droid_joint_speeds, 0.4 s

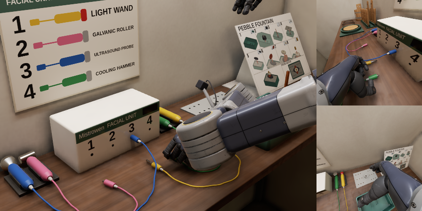R joints 23 104 -60 85 65 -107 105, 555 -73 386, 19 37 -91, 74 -66 -12, 96, tips 15 -12 123, 21 106 124, 4 106 125, -13 107 122, -28 104 102. L joints 35 62 -102 93 21 -104 161, 526 220 24, 49 0 -87, -1 -100 0, 17, tips 17 -24 107, 17 -70 108, 6 -44 74, -10 -40 66, -21 -39 60. Torso joints 614. Base. Camera -75 836 572, 67 -61 -42, -68 -74 0

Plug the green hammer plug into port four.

[0.00, 0.00, 0.00, 0.00, 0.00, 0.00, 0.00, 0.00, 0.000, 0.000, 0.000, 0.000, 0.000, 0.000, 0.000, 0.000, 0.000, 0.000, 0.000, 0.000, 0.000, 0.000, 0.000, -0.04, -0.06, -0.01, -0.14, -0.04, 0.08, 0.01, 0.88, 0.000, -0.013, 0.000, 0.000, 0.012, 0.000, 0.000, 0.000, 0.000, 0.000, 0.000, 0.000, 0.000, 0.000, 0.000, -0.001, 0.000, 0.000, 0.000]
